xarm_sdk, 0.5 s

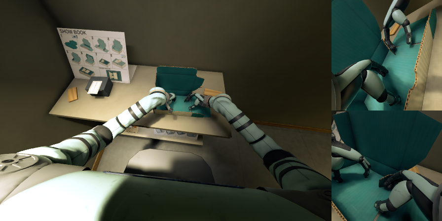R 479 -98 27, -10 57 -82, 98 17 0, 44, tips 13 11 104, 18 66 105, 4 68 105. L 474 15 14, 1 -1 -100, -86 50 -1, 60, tips 12 -2 104, 17 -75 105, 3 -74 104. Base. Head 6 56. Camera 105 6 604, 47 5 -88, 10 -100 -1
right.set_servo_cartesian([479.4, -97.7, 26.7, -179.7, -35.1, 99.9])
right.set_gripper_position(460)
right.move_thumb(12.8, 10.8, 104.3)
right.move_index(18.0, 66.2, 105.4)
right.move_middle(3.6, 67.9, 105.2)
left.set_servo_cartesian([473.7, 15.4, 14.1, -179.6, -0.1, -120.1])
left.set_gripper_position(633)
left.move_thumb(11.8, -2.2, 104.0)
left.move_index(17.2, -75.3, 105.2)
left.move_middle(3.4, -74.1, 104.5)
base.move(0.0, 0.0, 0.0)
head.move(5.5, 56.3)

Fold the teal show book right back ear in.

right.set_servo_cartesian([498.7, -72.9, 26.9, -179.6, -35.2, 99.9])
right.set_gripper_position(474)
right.move_thumb(12.9, 10.6, 104.3)
right.move_index(18.1, 67.5, 105.4)
right.move_middle(3.6, 68.3, 105.1)
left.set_servo_cartesian([473.1, 17.4, 1.8, -180.0, 0.0, -120.1])
left.set_gripper_position(617)
left.move_thumb(12.8, -4.2, 105.0)
left.move_index(17.7, -74.7, 105.6)
left.move_middle(3.3, -74.6, 105.3)
base.move(0.1, -0.1, 0.0)
